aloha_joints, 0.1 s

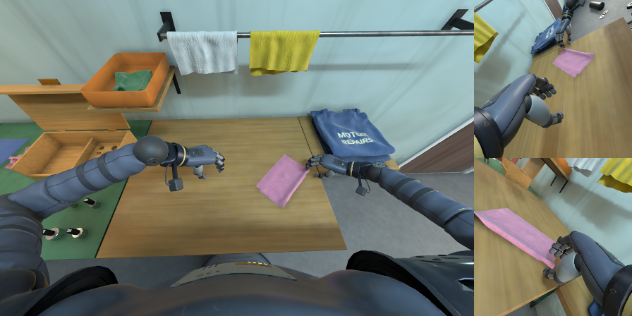R joints 8 67 -34 82 -36 42 85, 470 -362 835, 21 36 -91, 59 70 41, 34, tips 15 22 124, 21 72 125, 4 72 125, -12 72 122, -28 74 109. L joints 48 51 -62 129 61 -58 7, 407 71 973, 5 -9 -99, -44 89 -10, 44, tips 15 -17 124, 21 -76 125, 4 -76 125, -12 -77 121, -27 -79 109. Torso joints 752. Base. Head -3 54. Camera 122 -4 1453, 58 -3 -81, -5 -100 0
[0.836, 0.886, -1.090, 2.248, 1.063, -1.005, 0.117, 0.46, 0.015, -0.017, 0.124, 0.021, -0.076, 0.125, 0.004, -0.076, 0.125, -0.012, -0.077, 0.121, -0.027, -0.079, 0.109, 0.140, 1.163, -0.599, 1.429, -0.632, 0.735, 1.489, 0.36, 0.015, 0.022, 0.124, 0.021, 0.072, 0.125, 0.004, 0.072, 0.125, -0.012, 0.072, 0.122, -0.028, 0.074, 0.109, 0.752, 0.000, 0.000, 0.000, -0.049, 0.951]

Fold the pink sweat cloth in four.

[0.836, 0.886, -1.090, 2.249, 1.062, -1.005, 0.118, 0.46, 0.015, -0.017, 0.124, 0.022, -0.076, 0.125, 0.004, -0.076, 0.125, -0.012, -0.077, 0.121, -0.027, -0.079, 0.109, 0.244, 1.194, -0.717, 1.493, -0.773, 0.643, 1.669, 0.36, 0.015, 0.022, 0.124, 0.021, 0.071, 0.125, 0.004, 0.072, 0.125, -0.012, 0.072, 0.122, -0.028, 0.074, 0.109, 0.752, 0.000, 0.000, 0.000, -0.048, 0.951]
